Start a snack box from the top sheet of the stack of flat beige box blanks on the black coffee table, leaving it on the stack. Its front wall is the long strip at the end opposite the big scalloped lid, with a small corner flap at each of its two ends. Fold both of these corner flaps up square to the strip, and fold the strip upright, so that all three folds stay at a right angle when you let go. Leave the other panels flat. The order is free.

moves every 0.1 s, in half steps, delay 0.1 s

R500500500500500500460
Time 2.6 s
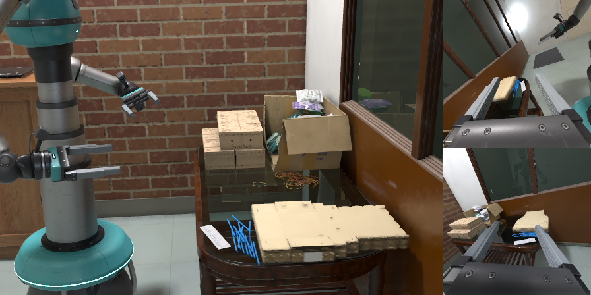C517 R437597534591507540536532412080e349543541 L439592643538507408414538467080e361554678

R516498500497504504460
R539494501492508511460
R563488502491512516460
R582484501489514517460
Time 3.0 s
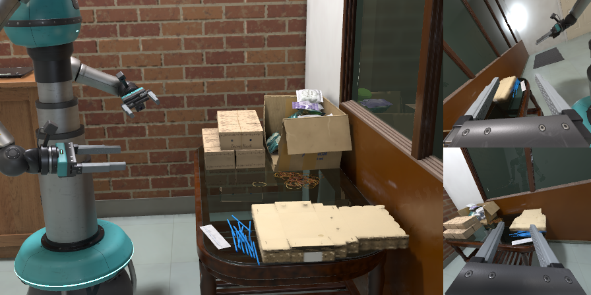C517 R443596534592513536530531410052e348542541 L439592643538507408414538467080e361554678

R594482501489514517460
R597482502489514517461
R594482501489514517500
R594482501489514517500
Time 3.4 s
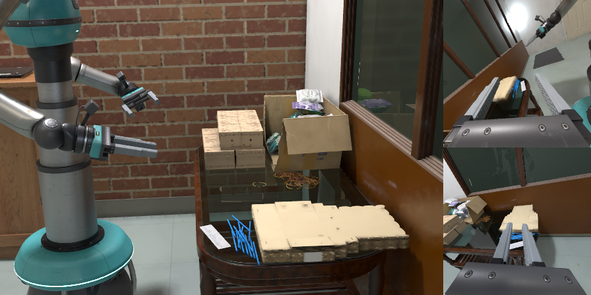C517 R463592535593528525517527405016e350541536 L439592643538507408414538467080e361554678

R595482503489514517500
R595480503489516517500
R594480501489516517500e632444408
R592482498487516518500e633452439
